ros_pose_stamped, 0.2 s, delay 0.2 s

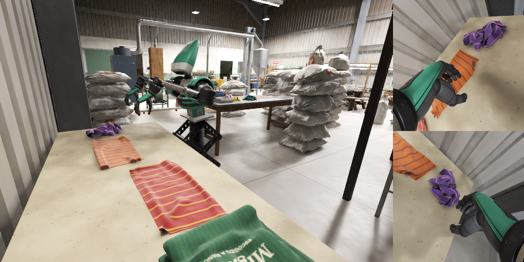R 465 -185 1015, 1 0 -100, 100 7 1, 46, tips 15 17 125, 21 77 125, 4 77 125, -12 77 122, -28 79 110. L 468 179 1011, 0 0 -100, -94 35 0, 45, tips 15 -16 124, 21 -77 125, 4 -77 125, -12 -78 122, -27 -80 109. Base. Camera 773 1426 1268, -47 -83 -29, -87 49 1
right_pose: {position: {x: 0.4654, y: -0.1846, z: 1.0154}, orientation: {x: 0.681, y: 0.733, z: 0.004, w: 0.004}}
right_gripper: {position: 0.0457}
right_thumb: {thumb_x: 0.0150, thumb_y: 0.0166, thumb_z: 0.1245}
right_index: {index_x: 0.0209, index_y: 0.0773, index_z: 0.1253}
right_middle: {middle_x: 0.0038, middle_y: 0.0772, middle_z: 0.1254}
right_ring: {ring_x: -0.0121, ring_y: 0.0769, ring_z: 0.1220}
right_little: {little_x: -0.0279, little_y: 0.0793, little_z: 0.1097}
left_pose: {position: {x: 0.4677, y: 0.1786, z: 1.0107}, orientation: {x: -0.572, y: 0.820, z: -0.001, w: 0.002}}
left_gripper: {position: 0.0455}
left_thumb: {thumb_x: 0.0153, thumb_y: -0.0163, thumb_z: 0.1243}
left_index: {index_x: 0.0212, index_y: -0.0767, index_z: 0.1252}
left_middle: {middle_x: 0.0041, middle_y: -0.0769, middle_z: 0.1249}
left_ring: {ring_x: -0.0124, ring_y: -0.0777, ring_z: 0.1217}
left_little: {little_x: -0.0274, little_y: -0.0795, little_z: 0.1093}
base: {forward: 0.0000, left: 0.0000, turn_left: 0.000}

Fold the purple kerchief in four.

right_pose: {position: {x: 0.4605, y: -0.1926, z: 1.0150}, orientation: {x: 0.672, y: 0.740, z: 0.003, w: 0.004}}
right_gripper: {position: 0.0459}
right_thumb: {thumb_x: 0.0150, thumb_y: 0.0157, thumb_z: 0.1244}
right_index: {index_x: 0.0208, index_y: 0.0777, index_z: 0.1254}
right_middle: {middle_x: 0.0038, middle_y: 0.0774, middle_z: 0.1255}
right_little: {little_x: -0.0279, little_y: 0.0795, little_z: 0.1096}
left_pose: {position: {x: 0.4971, y: 0.1433, z: 1.0054}, orientation: {x: -0.616, y: 0.788, z: 0.000, w: 0.001}}
left_gripper: {position: 0.0503}
left_thumb: {thumb_x: 0.0153, thumb_y: -0.0143, thumb_z: 0.1243}
left_index: {index_x: 0.0212, index_y: -0.0797, index_z: 0.1252}
left_middle: {middle_x: 0.0041, middle_y: -0.0799, middle_z: 0.1249}
left_ring: {ring_x: -0.0124, ring_y: -0.0797, ring_z: 0.1217}
left_little: {little_x: -0.0274, little_y: -0.0815, little_z: 0.1093}
base: {forward: 0.0001, left: 0.0001, turn_left: 0.000}
